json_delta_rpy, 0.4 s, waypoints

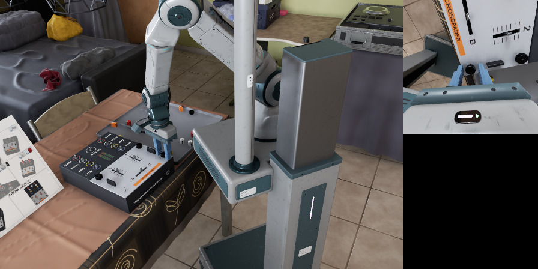R 200 319 93, 0 1 -100, 89 45 0, 35. Base. Camera -800 528 842, 78 -28 -56, -37 -93 -6

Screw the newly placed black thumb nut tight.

{"arm": {"position": {"x": 0.5, "y": 0.2, "z": 0.7}, "rotation": {"roll": -0.5, "pitch": -0.3, "yaw": 52.9}}, "base": {"forward": 0.0, "left": 0.1, "turn_left": 0.0}}
